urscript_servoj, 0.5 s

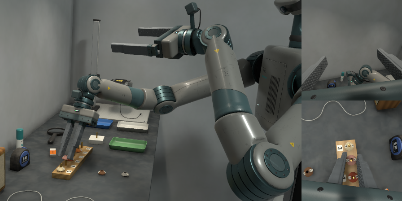R joints 63 4 -42 57 -124 80 -30, 810 38 59, 22 46 -86, 90 -43 0, 26. L joints 61 46 -28 136 47 -64 -122, 626 149 469, 82 -56 -7, -52 -79 32, 128. Torso joints 671. Camera 633 1134 523, -8 -97 -22, -99 6 9
servoj([1.0973, 0.0647, -0.7366, 0.9962, -2.1700, 1.4011, -0.5215]) # right
rq_move(204) # right
servoj([1.0599, 0.7995, -0.4931, 2.3731, 0.8187, -1.1249, -2.1271]) # left
rq_move(0) # left
set_torso([0.671])

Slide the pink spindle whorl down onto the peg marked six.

servoj([1.0768, 0.0626, -0.7460, 0.9742, -2.1733, 1.3661, -0.5415]) # right
rq_move(210) # right
